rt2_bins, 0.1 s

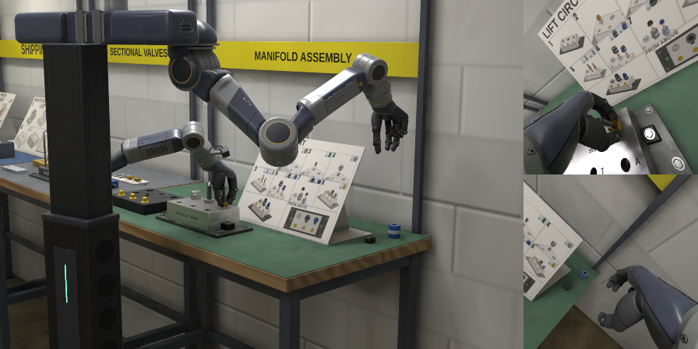R 403 -588 291, 0 0 -100, 99 -10 0, 49, tips 15 15 124, 24 79 125, 6 79 125, -10 40 66, -21 39 60. L 398 -72 85, -1 0 -100, -99 14 1, 20, tips 17 -29 124, 24 -63 125, 6 -64 125, -9 -41 58, -21 -41 53. Base. Camera -1381 -1355 571, 83 53 -18, 54 -84 0

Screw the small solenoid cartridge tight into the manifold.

0 128 128 128 128 128 128 124 128 128 128 128 128 128 128 128 128 128 128 128 128 128 128 128 128 128 128 128 89 243 128 129 128 128 128 128 128 128 128 128 127 127 128 128 128 128 128 128
